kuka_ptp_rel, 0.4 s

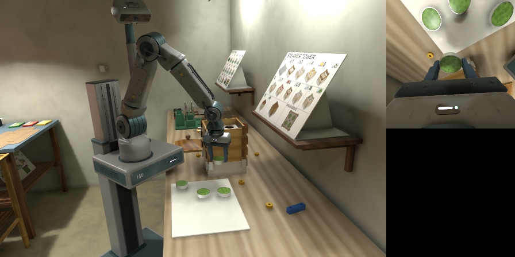R joints 1 23 27 125 -1 33 -85, 416 185 138, -5 16 -99, -94 -33 0, 54. Torso joints 519. Base. Camera 1078 -683 615, -65 70 -29, 74 67 -6

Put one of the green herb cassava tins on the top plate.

PTP_REL {A1 1.13, A2 -8.80, A3 3.32, A4 -7.53, A5 4.45, A6 15.34, A7 1.23}
GRIP(44.5)
